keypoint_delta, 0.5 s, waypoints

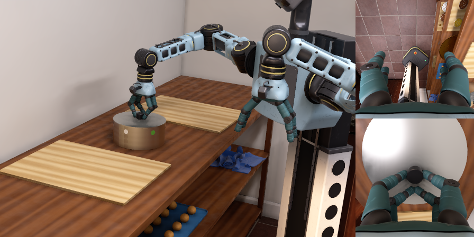R -94 651 2057, -1 100 -1, -87 -1 49, 24, tips 18 -20 130, 19 21 130, -19 6 126, -19 -6 127. L 245 429 1294, 0 100 0, -91 0 41, 112, tips 19 66 131, 19 -66 131, -19 -66 131, -19 66 131. Base. Camera 1536, 2 30 95, 100 -6 0

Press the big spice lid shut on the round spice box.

R497493499490500510517501495t500513496i500480493m500497498r500504498 L498500501 B500500500
